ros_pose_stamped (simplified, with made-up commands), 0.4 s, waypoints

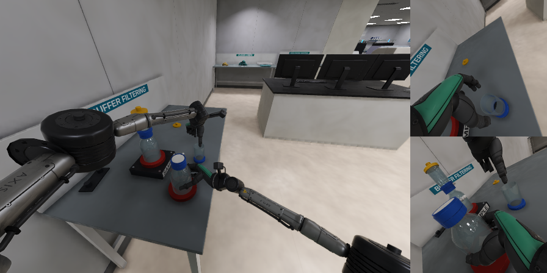R 519 148 73, -22 91 -34, 97 24 0, 78, tips 15 1 124, 21 93 125, 4 94 126, -13 94 122, -27 89 109. L 714 106 139, 0 2 -100, -94 -34 -1, 71, tips 15 -4 125, 24 -89 125, 6 -90 126, -10 -41 66, -21 -39 60. Base. Camera 149 10 533, 83 9 -55, 10 -99 -1
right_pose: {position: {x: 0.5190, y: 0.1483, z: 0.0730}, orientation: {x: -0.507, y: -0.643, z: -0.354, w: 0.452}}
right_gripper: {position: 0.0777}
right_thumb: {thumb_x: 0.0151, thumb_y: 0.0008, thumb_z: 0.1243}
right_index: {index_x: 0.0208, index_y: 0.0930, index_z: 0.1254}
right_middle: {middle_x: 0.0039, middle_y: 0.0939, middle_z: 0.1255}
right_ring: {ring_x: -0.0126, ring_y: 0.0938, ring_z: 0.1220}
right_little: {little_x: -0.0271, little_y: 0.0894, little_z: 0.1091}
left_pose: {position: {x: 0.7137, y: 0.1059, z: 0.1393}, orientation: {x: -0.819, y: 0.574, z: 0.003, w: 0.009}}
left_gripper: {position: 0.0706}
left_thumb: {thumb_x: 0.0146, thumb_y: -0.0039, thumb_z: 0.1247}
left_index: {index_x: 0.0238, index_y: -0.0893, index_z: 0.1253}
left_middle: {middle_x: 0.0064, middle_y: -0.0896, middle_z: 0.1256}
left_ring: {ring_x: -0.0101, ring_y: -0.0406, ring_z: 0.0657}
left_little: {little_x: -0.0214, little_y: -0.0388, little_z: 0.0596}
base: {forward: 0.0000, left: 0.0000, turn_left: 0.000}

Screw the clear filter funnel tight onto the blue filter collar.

right_pose: {position: {x: 0.5191, y: 0.1483, z: 0.0727}, orientation: {x: -0.507, y: -0.643, z: -0.354, w: 0.453}}
right_gripper: {position: 0.0627}
right_thumb: {thumb_x: 0.0161, thumb_y: 0.0301, thumb_z: 0.1225}
right_index: {index_x: 0.0202, index_y: 0.0762, index_z: 0.1262}
right_middle: {middle_x: 0.0039, middle_y: 0.0851, middle_z: 0.1253}
right_ring: {ring_x: -0.0126, ring_y: 0.0898, ring_z: 0.1220}
right_little: {little_x: -0.0274, little_y: 0.0910, little_z: 0.1091}
left_pose: {position: {x: 0.7142, y: 0.1030, z: 0.0886}, orientation: {x: -0.819, y: 0.574, z: 0.003, w: 0.009}}
left_thumb: {thumb_x: 0.0146, thumb_y: -0.0038, thumb_z: 0.1247}
left_index: {index_x: 0.0238, index_y: -0.0894, index_z: 0.1253}
left_middle: {middle_x: 0.0064, middle_y: -0.0898, middle_z: 0.1256}
left_ring: {ring_x: -0.0101, ring_y: -0.0407, ring_z: 0.0658}
left_little: {little_x: -0.0211, little_y: -0.0387, little_z: 0.0595}
base: {forward: 0.0001, left: 0.0001, turn_left: 0.000}
